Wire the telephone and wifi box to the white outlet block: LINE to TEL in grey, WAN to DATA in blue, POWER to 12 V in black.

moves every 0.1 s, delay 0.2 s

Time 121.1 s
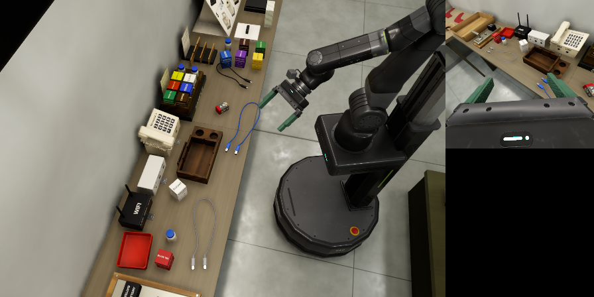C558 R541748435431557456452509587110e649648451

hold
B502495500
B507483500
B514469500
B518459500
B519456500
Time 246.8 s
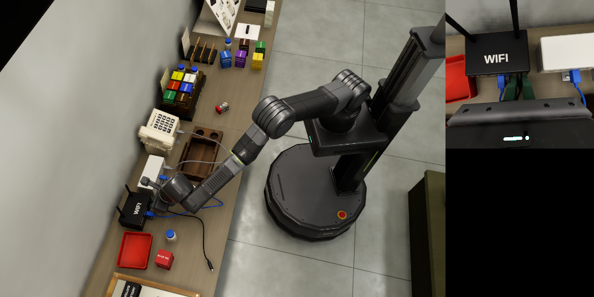C558 R438804381452587512522499597010e539715413

R501499501
R501499501
hold
hold
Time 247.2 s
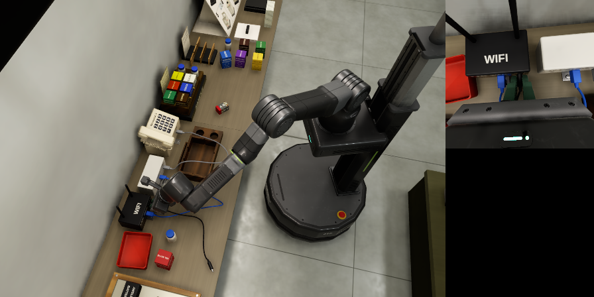C558 R438804381452587511523500597010e540713413

R501499501500500500510
hold
hold
hold
hold
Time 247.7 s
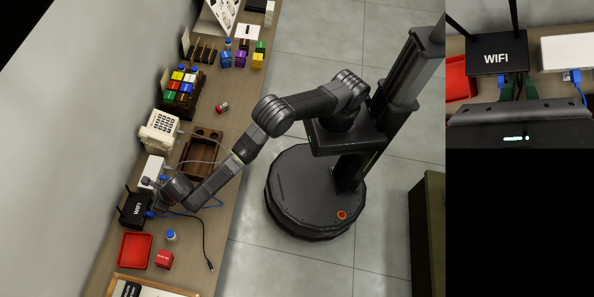C558 R438804381452587511522500597020e540713413

hold
R505489501500499501500
R509479500500498502500
R513470497501495505500
R515468494502491508497
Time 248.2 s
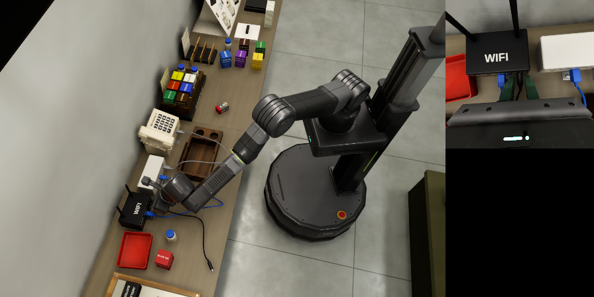C558 R439801380451586511521500598020e542709414

R512473492504488510500
R508481492505486510500
R506489492505485510500
R506491492504484509500
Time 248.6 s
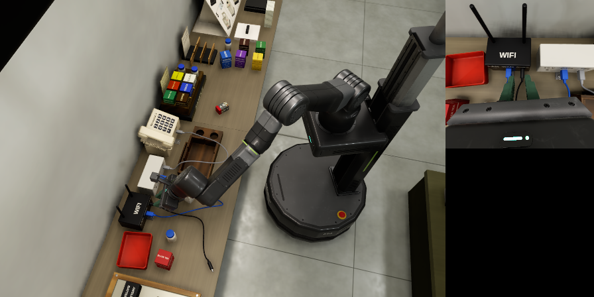C558 R444790377439579507507497600018e549697415

R507494492504484508500
R507494491504483507500
R509495490504482505500
R510495489502482504500
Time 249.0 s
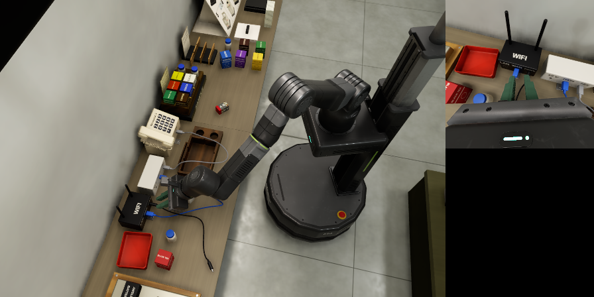C558 R447786373429570496484489598017e551693418

R513497487499482502500
R515498485497482499500
R517497483494483497500
R518496482492483496500
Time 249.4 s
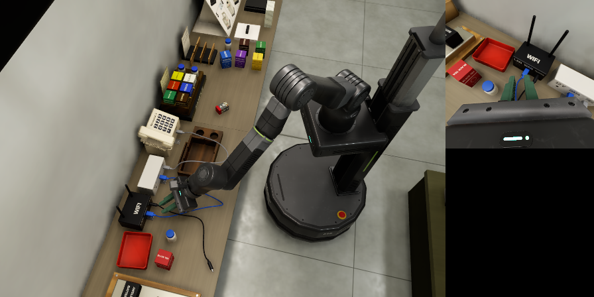C558 R452785367430568478458487590017e551689422

R519496481491483496500
R520496480491484496500
R520497481491484496500
R519496482491483496500
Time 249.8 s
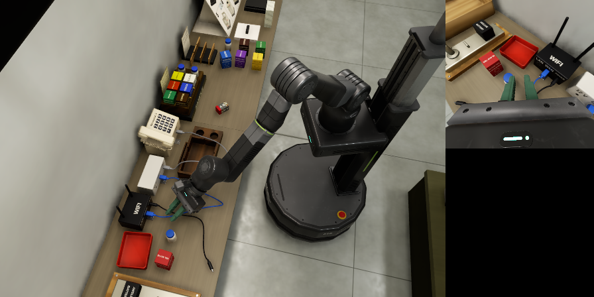C558 R459784359442567453437499577017e551686425

R518496484494482498500
R516497486496482500500
R514498488499482502500
R512498490502481502500
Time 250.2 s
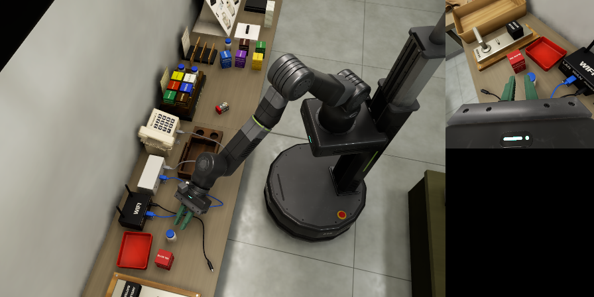C558 R467783351459563434419509558017e548687427

R512498492504481502500
R512499494505482502500
R512499494506482502500
R511499494506483502500
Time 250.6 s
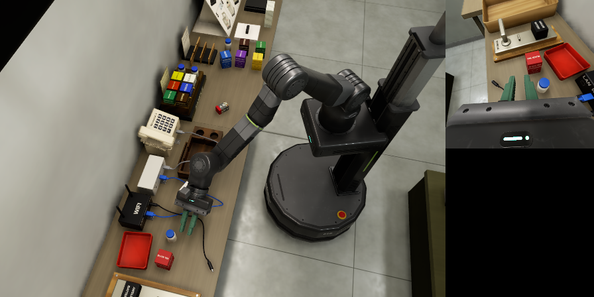C558 R472783346475564428407505537017e546689429

R511500494507483502500
R511501494509483502500
R511502495510484502500
R511502496510484501500
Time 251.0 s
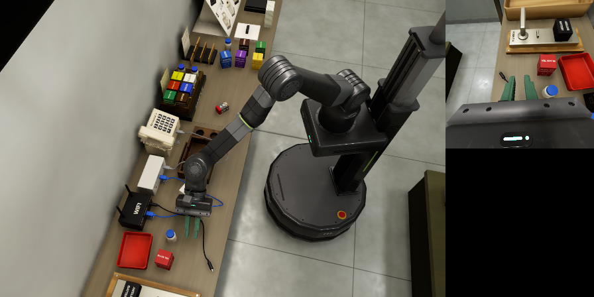C558 R477783343494572431400499508017e542693430

R511504497510484501500
R511506497510485502500
R513508494510485501500
R514511491509484500500
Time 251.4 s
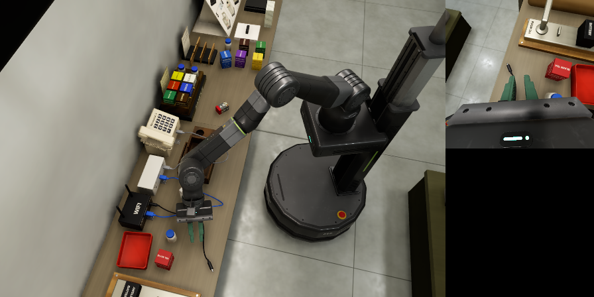C558 R481785341507582443401497484017e540698426

R513522488506486500500
R511531487503490500500
R508529489501494499500
R504520494
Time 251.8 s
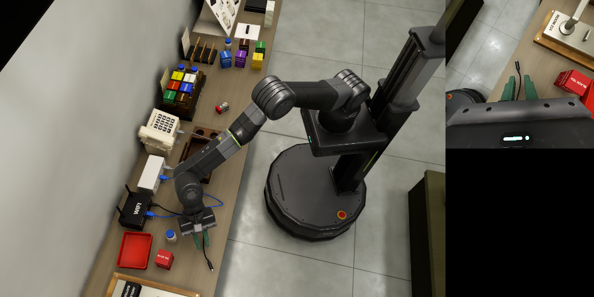C558 R487793336517588456407500463017e538708419

R502509498
hold
hold
hold
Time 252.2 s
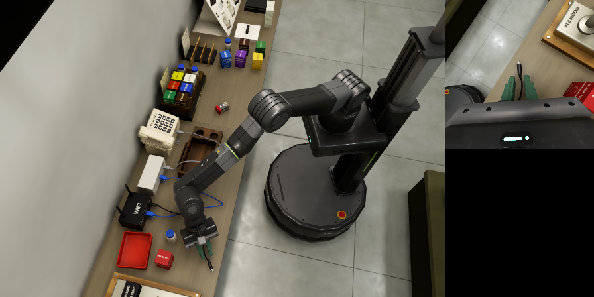C558 R488801333520588457408501460017e537713417

R503503496500499500500
R506508490
R507511487
R507511489
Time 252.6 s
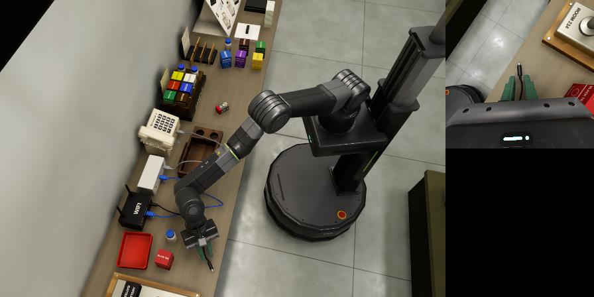C558 R489803331520588457409501459017e537715416

R504511494499499501500
R502509498
R502506500500500500500
hold
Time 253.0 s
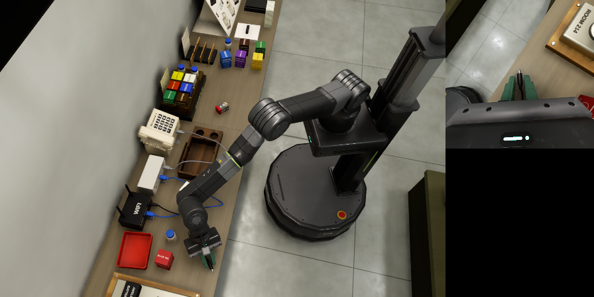C558 R491808327520588457409500458017e537719413

hold
R501498501500500500497
hold
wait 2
R500499501500500500497
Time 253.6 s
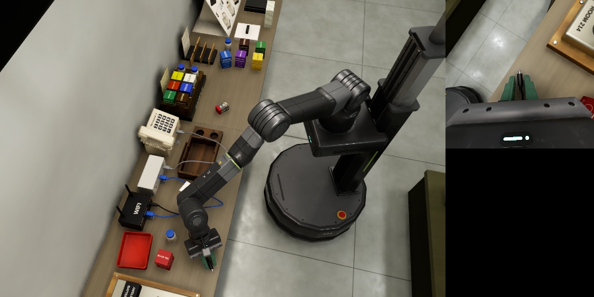C558 R491809327520588457409501458017e537719413

hold
R501499502500500500497
hold
hold
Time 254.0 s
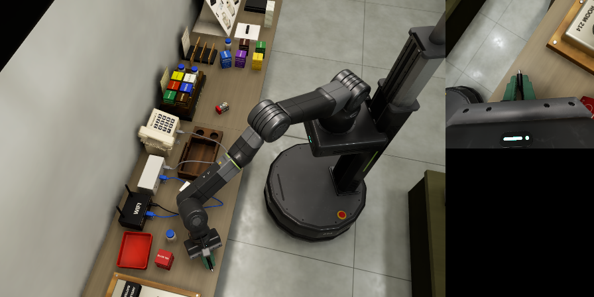C558 R491809327520588458409501458011e537719413

R501500500
R501503500
R501504501
R501505500
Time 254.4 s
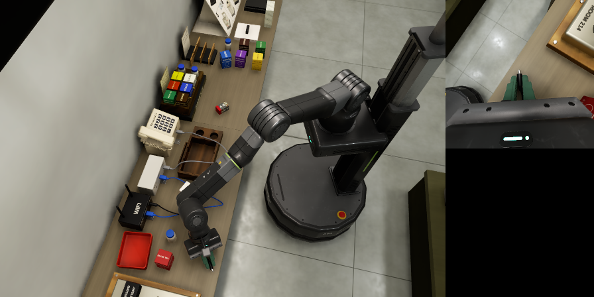C558 R491809327520588457409501458011e537719413

hold
hold
R501507500
R501508500
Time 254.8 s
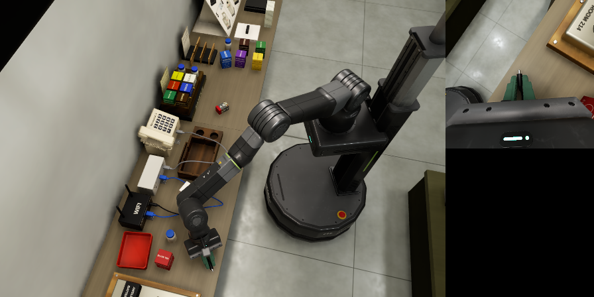C558 R491809327520588457409501458011e537720413

R502508500
hold
hold
R501505501500500500504
